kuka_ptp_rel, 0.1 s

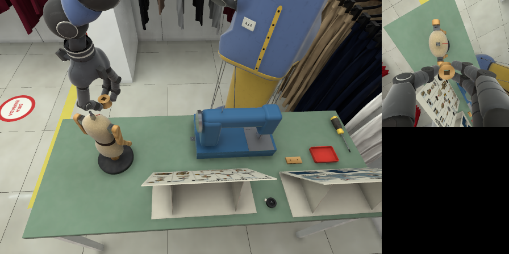R joints 137 14 -142 80 -71 49 -47, 869 -212 411, -4 -10 -99, -99 -12 5, 24, tips 0 -24 176, 15 23 177, -15 24 178. Torso joints 628. Base. Camera 1094 238 904, -49 -30 -82, -55 83 3

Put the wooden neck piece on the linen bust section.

PTP_REL {A1 -0.27, A2 0.25, A3 -1.24, A4 -0.99, A5 0.54, A6 0.09, A7 -2.54}
GRIP(9.5)
